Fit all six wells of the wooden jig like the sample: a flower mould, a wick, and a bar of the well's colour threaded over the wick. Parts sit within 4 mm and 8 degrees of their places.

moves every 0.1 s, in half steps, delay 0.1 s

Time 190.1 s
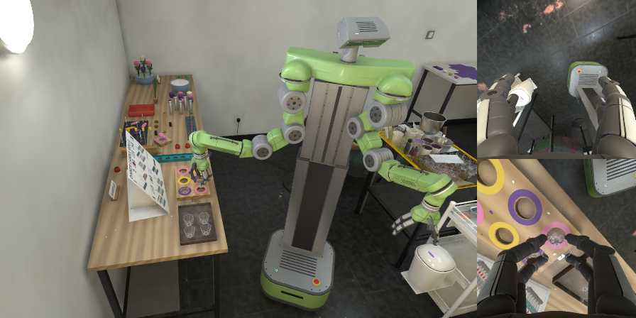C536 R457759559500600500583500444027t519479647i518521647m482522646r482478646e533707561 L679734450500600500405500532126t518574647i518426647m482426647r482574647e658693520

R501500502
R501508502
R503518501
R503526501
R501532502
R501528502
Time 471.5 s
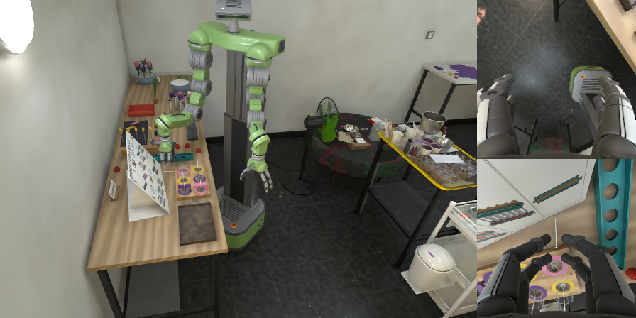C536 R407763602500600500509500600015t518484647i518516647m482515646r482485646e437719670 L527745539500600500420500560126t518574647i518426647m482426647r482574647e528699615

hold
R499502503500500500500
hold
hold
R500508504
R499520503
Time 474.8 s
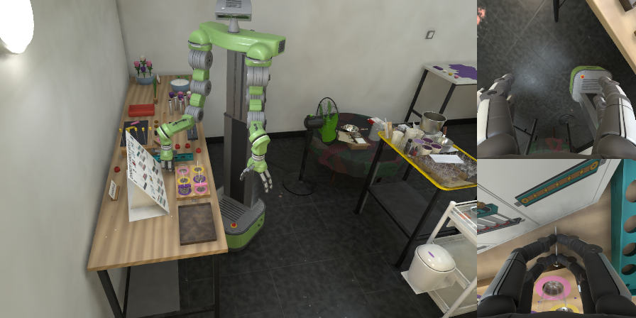C536 R406774602498600500508500600000t518495647i518507647m482507647r482493646e438721672 L527745539500600500420500560126t518574647i518426647m482426647r482574647e528699615

R499480503
R501480502
R501484502
R499490503
R499494503
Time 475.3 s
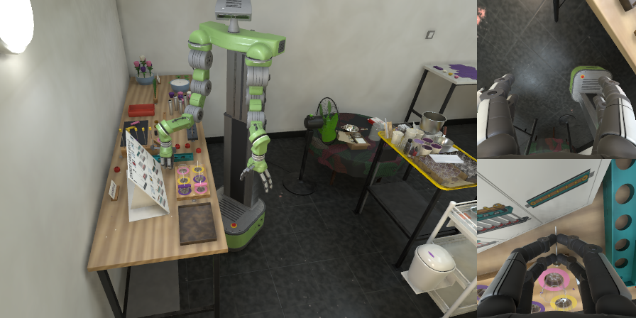C536 R406770602498600500508500600000t518495647i518507647m482507647r482493646e438721671 L527745539500600500420500560126t518574647i518426647m482426647r482574647e528699615

hold
hold
R502490503500500504500i500496498
R505482504500500509500
R507474508501500513500
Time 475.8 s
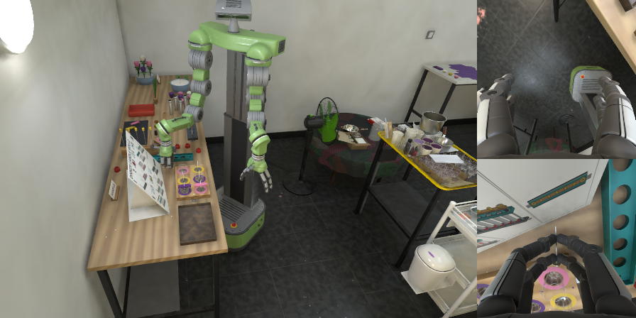C536 R406768602496600500508500600000t518495647i518507647m482507647r482493646e439721672 L527745539500600500420500560126t518574647i518426647m482426647r482574647e528699615

R509466508503500517500i500496498
R512454509504500523500
R516448512502500529500
R517446513502500531500t500503498i500496498
R520450519504500532500
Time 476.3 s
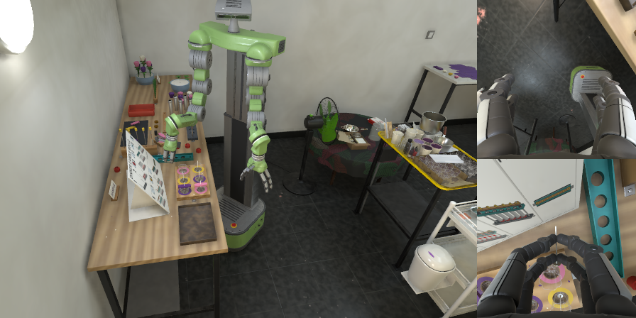C536 R408757604475597501508501600000t518495647i518508647m482507647r482493646e444720674 L527745539500600500420500560126t518574647i518426647m482426647r482574647e528699615

R526464522505500534500
R531478526503500533500t500502499
R535486529503500533500
R536488530504502532500
R534490531505502534500
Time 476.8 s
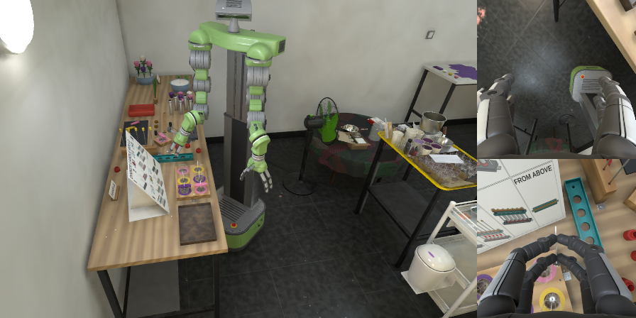C536 R416749610447584504508500600000t518495646i518507646m482507647r482493646e450722681 L527745539500600500420500560126t518574647i518426647m482426647r482574647e528699615

R534490531504500535500
R536492530503500533500i500497499
R537496532503500533500
R542512534504500532500
R549530534503500530500
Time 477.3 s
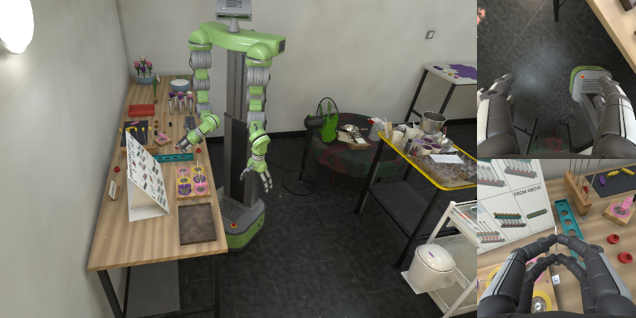C536 R425747618423563506508500600000t518495646i518508646m482507647r482493646e452722688 L527745539500600500420500560126t518574647i518426647m482426647r482574647e528699615

R553542532502500529500
R552548535501500527500
R551548533503500526500
R547548531502502524500
R538548527501502522500
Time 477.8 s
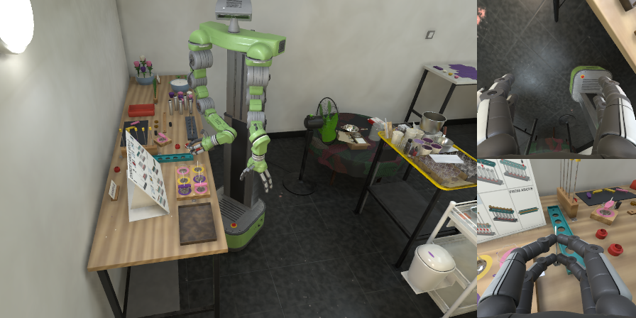C536 R439758627409540507507500600000t518495646i518508647m482507647r482493646e458710684 L527745539500600500420500560126t518574647i518426647m482426647r482574647e528699615

R527546519502500520500e540482457
R519540512503500517500e538490458
R514534508502500512500e534498462
R508526507500500509500
R506518506501500506500
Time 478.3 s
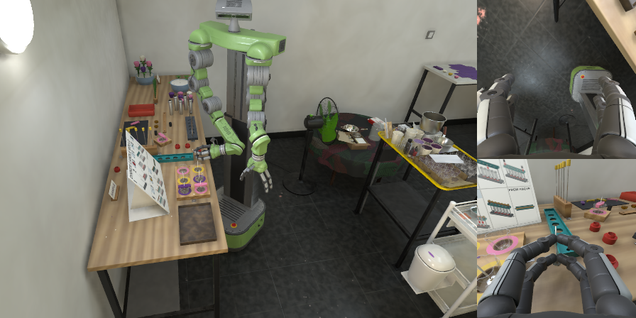C536 R445768630403523507508500600000t518495646i518508647m482507647r482493646e467708674 L527745539500600500420500560126t518574647i518426647m482426647r482574647e528699615

R503510505
hold
hold
R499504503498500501500
R501506502499500503500
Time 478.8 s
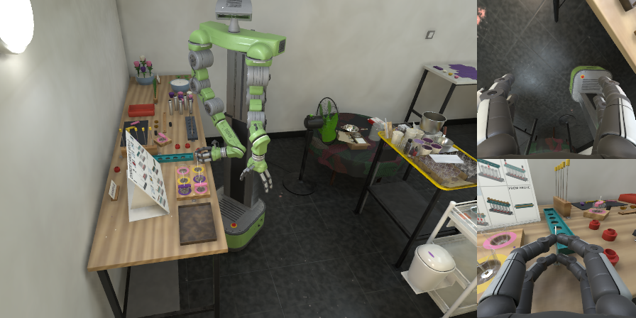C536 R445770630403521507508500600000t518495646i518508647m482507647r482493646e469709673 L527745539500600500420500560126t518574647i518426647m482426647r482574647e528699615

R501506502500500504500
R501506502
R501504502
R501502502
hold
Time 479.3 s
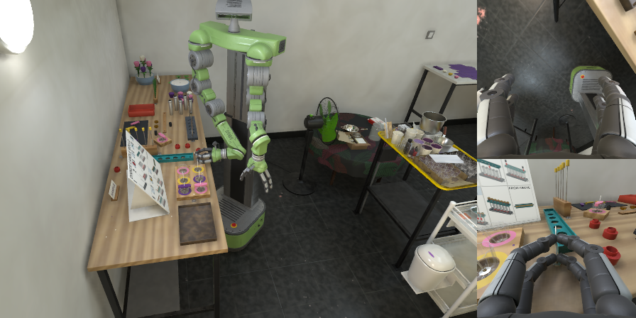C536 R446772630402519507508500600000t518495646i518508647m482507647r482493646e470709671 L527745539500600500420500560126t518574647i518426647m482426647r482574647e528699615

hold
hold
R499500503t500499500i500499499m500499499r500501499
Rt500494500i500505500m500505500r500495500
Rt500490500i500508500m500508500r500492500
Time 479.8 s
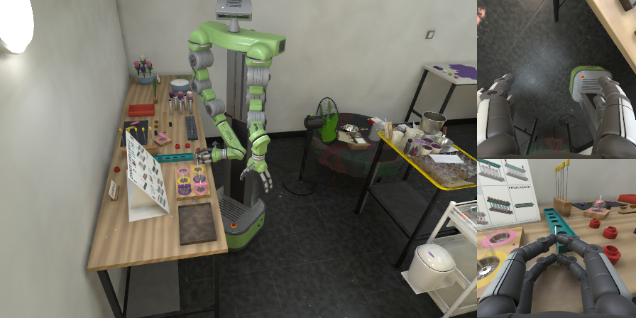C536 R446772630402519507508500600000t518493646i518508646m482508646r482492646e470710671 L527745539500600500420500560126t518574647i518426647m482426647r482574647e528699615

Rm500508500r500492500
hold
hold
hold
hold
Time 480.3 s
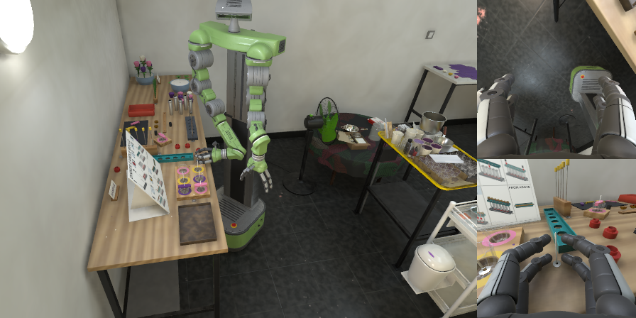C536 R446772630402519507508500600015t518484646i518515647m482515646r482484646e470710671 L527745539500600500420500560126t518574647i518426647m482426647r482574647e528699615

hold
hold
hold
hold
hold
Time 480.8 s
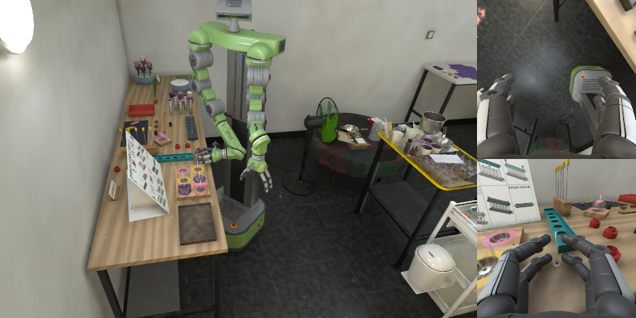C536 R446772630402519507508500600015t518484646i518515647m482516646r482484646e470710671 L527745539500600500420500560126t518574647i518426647m482426647r482574647e528699615

hold
hold
hold
R501492502499500498500
R504484502499500494500
R505476501499500487500
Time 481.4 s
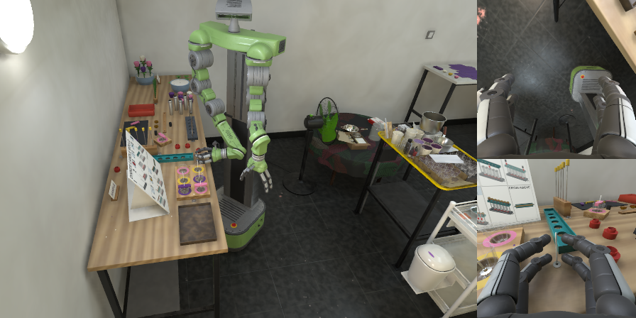C536 R446770630402521507507500600015t518484646i518515647m482516646r482484646e469709672 L527745539500600500420500560126t518574647i518426647m482426647r482574647e528699615

R506472503498502480500
R505470504498502476500
R504472502499500473500
R503476501497500470500
R501480502497500470500
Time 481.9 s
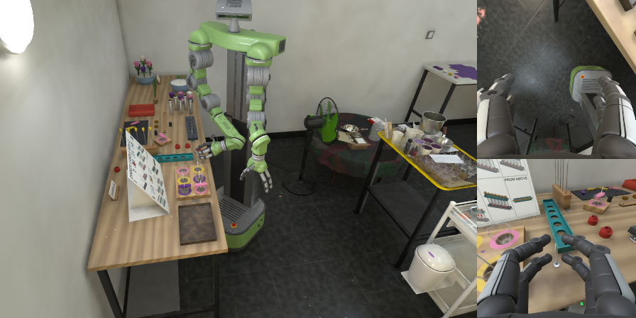C536 R448764630410544507508500600015t518484646i518515647m482516646r482484646e461705681 L527745539500600500420500560126t518574647i518426647m482426647r482574647e528699615

R501484502497500467500
R501486502497500467500
R499486503497500467500
R499484503497502467500
R499484503496502468500
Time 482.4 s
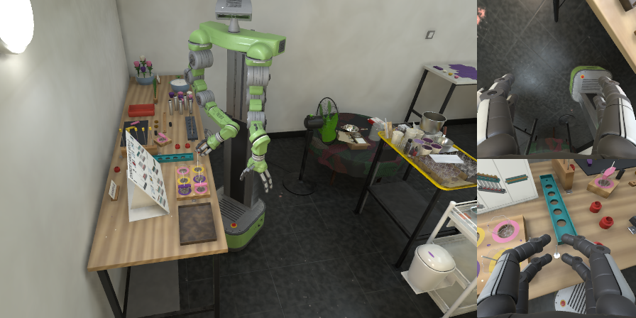C536 R448760630428570506508500600015t518484646i518515647m482516646r482484646e453703691 L527745539500600500420500560126t518574647i518426647m482426647r482574647e528699615

R499486503496500468500
R499486503497500467500e482484529 Le500502500
R499486503497500467500e485488527
R499486503497500467500e488498528
R499488503497500467500e492506526
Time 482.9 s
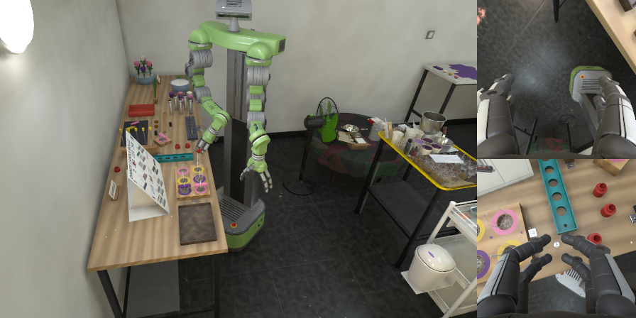C536 R449757630453588504508500600015t518484646i518515647m482516646r482484646e449701699 L527745539500600500420500560126t518574647i518426647m482426647r482574647e528699614

R498488501497500467500
R498492504497500467500
R498494504497500470500
R497498502498500471500
R497498502497500474500
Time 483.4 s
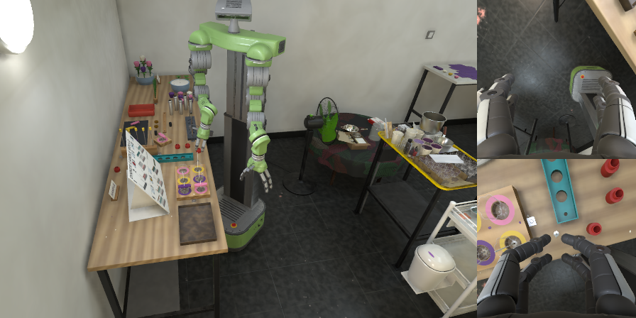C536 R449756630481598502508500600015t518484646i518515647m482516646r482484646e448701704 L527745539500600500420500560126t518574647i518426647m482426647r482574647e528700614

R497498502496500477500
R499498503498500480500
R499500503498500485500
R499500503499500489500
R499500503500500493500
